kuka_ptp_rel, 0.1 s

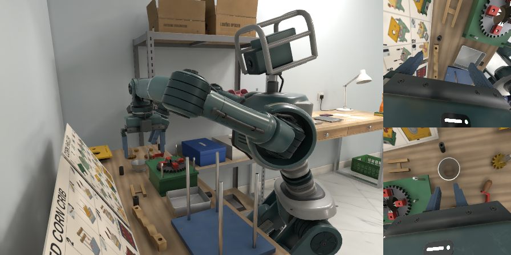R joints 111 55 -108 104 -85 63 15, 526 -218 140, 35 23 -91, 55 -83 0, 30. L joints 120 32 -106 95 -65 88 -1, 460 129 202, 0 -1 -100, -87 -50 0, 110. Torso joints 304. Base. Camera 230 886 455, 9 -97 -22, -100 -9 -2

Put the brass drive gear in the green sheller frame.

R: PTP_REL {A1 -1.43, A2 -1.08, A3 0.55, A4 -5.57, A5 2.13, A6 0.51, A7 -5.25}
